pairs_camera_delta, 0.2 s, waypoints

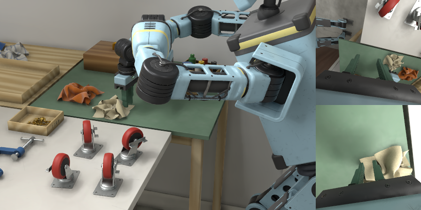R -114 -11 1974, -1 90 44, -43 39 -81, 25. L -7 -72 1718, 3 81 58, -96 -13 23, 50. Base. Camera 1748, 1 -90 -44

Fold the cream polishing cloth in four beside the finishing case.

R: position x=+0 y=-6 z=-4 rotation rx=-0.2 ry=+6.9 rz=+2.9 grip=+3 | L: position x=+0 y=+0 z=+0 | base forward=+0 left=+0 turn_left=+0.0
